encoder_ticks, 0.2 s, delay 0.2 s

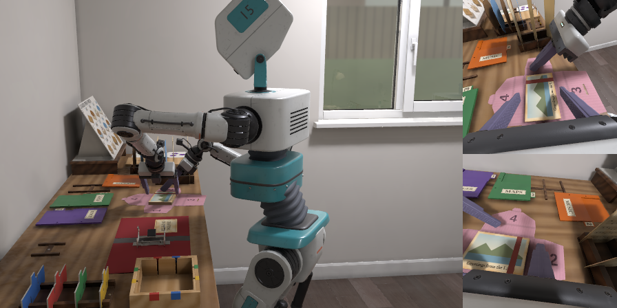R joints 17 17 -19 110 -158 77 3, 559 -144 18, 62 27 -74, 40 -92 0, 0. L joints 96 26 -122 102 -110 19 26, 497 -40 45, 29 -61 -74, -90 -43 0, 104. Torso joints 357. Base. Camera -606 1557 602, 44 -87 -21, -89 -45 0
2237,2244,1833,3298,253,2919,2079,0,3146,2348,659,3211,800,2265,2340,104,357,0,0,2048

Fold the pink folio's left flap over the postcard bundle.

2239,2239,1834,3287,252,2925,2076,0,3092,2426,774,3336,552,2473,2649,34,354,0,0,2048
